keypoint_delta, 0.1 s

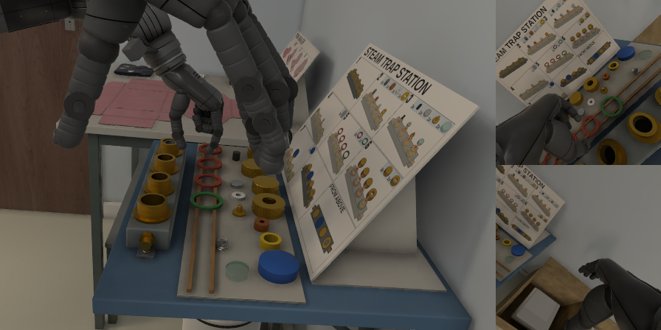R -37 103 261, 0 100 0, 99 0 12, 96, tips 15 -12 123, 21 106 124, 4 106 125, -13 107 122, -28 104 102. L -58 304 741, -1 100 0, -100 -1 10, 20, tips 15 -22 124, 16 -71 125, 7 -43 73, -10 -40 65, -21 -40 58. Base. Camera 386, 5 41 91, 99 -11 0

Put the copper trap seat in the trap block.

R499500500501500500501500500 L532505464498500505506500498t500500500i499500500m500500500r500500500l500501501 B500500500
